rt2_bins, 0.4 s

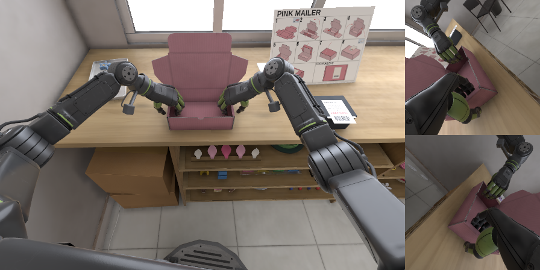R 609 -28 852, 24 4 -97, -16 99 0, 34, tips 15 23 124, 21 72 125, 4 71 125, -12 71 122, -28 74 109. L 573 201 850, 24 4 -97, -17 99 0, 34, tips 15 -22 124, 21 -71 125, 4 -72 125, -13 -72 122, -27 -74 109. Base. Head 8 53. Camera 98 12 1370, 59 8 -80, 14 -99 0

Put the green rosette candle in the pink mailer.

0 123 125 166 131 132 119 165 128 128 128 128 128 128 128 128 128 128 128 128 128 128 128 122 130 166 124 131 137 164 128 128 128 128 128 128 128 128 128 128 128 128 128 128 128 128 128 128 128 128
